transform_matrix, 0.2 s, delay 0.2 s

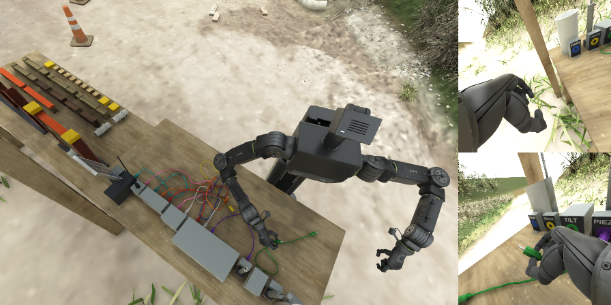R 406 -68 82, -9 87 -49, 100 10 -1, 2, tips 14 28 90, 16 49 92, 5 38 53, -8 36 47, -18 35 42. L 388 350 173, -2 -26 -97, -100 9 0, 15, tips 14 -20 90, 14 -59 91, 5 -36 62, -8 -34 55, -18 -33 50. Base. Camera 664 -350 1182, -53 -5 -85, -24 97 9
right matrix: -0.044 0.995 -0.089 0.406 0.488 0.099 0.867 -0.068 0.872 -0.005 -0.490 0.082; gripper: 0.002; thumb: 0.014 0.028 0.090; index: 0.016 0.049 0.092; middle: 0.005 0.038 0.053; ring: -0.008 0.036 0.047; little: -0.018 0.035 0.042
left matrix: -0.084 -0.996 -0.023 0.388 -0.961 0.087 -0.261 0.350 0.262 0.000 -0.965 0.173; gripper: 0.015; thumb: 0.014 -0.020 0.090; index: 0.014 -0.059 0.091; middle: 0.005 -0.036 0.062; ring: -0.008 -0.034 0.055; little: -0.018 -0.033 0.050
base: 0.000 0.000 0.000

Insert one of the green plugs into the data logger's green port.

right matrix: 0.114 0.987 0.115 0.410 0.679 -0.162 0.716 -0.070 0.726 -0.004 -0.688 0.062; gripper: 0.000; thumb: 0.018 0.050 0.076; index: 0.020 0.026 0.073
left matrix: -0.084 -0.996 -0.023 0.388 -0.962 0.087 -0.260 0.350 0.261 0.000 -0.965 0.173; gripper: 0.016; thumb: 0.014 -0.019 0.090; ring: -0.008 -0.034 0.054
